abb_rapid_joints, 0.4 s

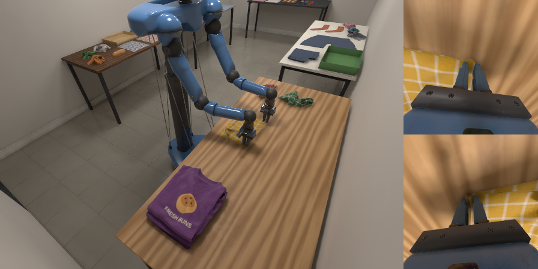R joints -7 22 73 0 -94 -80, 568 -155 815, 1 0 -100, -100 6 -1, 17. L joints -8 26 66 0 -92 -83, 588 141 815, 0 0 -100, 100 -2 0, 16. Torso joints 707. Base. Camera 888 -1086 1798, -43 59 -68, 83 56 -4
T_ROB_R: MoveAbsJ [-7.1,22.1,72.6,-0.1,-94.4,-79.6], vmax, fine, tool0;
T_ROB_R: g_MoveTo 17.2;
T_ROB_L: MoveAbsJ [-8.4,26.4,65.9,0.0,-92.0,-82.9], vmax, fine, tool0;
T_ROB_L: g_MoveTo 15.7;
Set_torso [706.7];
Set_base [0.0,0.0,0.0];

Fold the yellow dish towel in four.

T_ROB_R: MoveAbsJ [-7.1,22.1,72.5,-0.1,-94.2,-79.6], vmax, fine, tool0;
T_ROB_R: g_MoveTo 9.4;
T_ROB_L: MoveAbsJ [-8.3,25.9,66.2,0.1,-92.3,-83.0], vmax, fine, tool0;
T_ROB_L: g_MoveTo 8.6;
Set_base [-0.1,0.0,0.0];
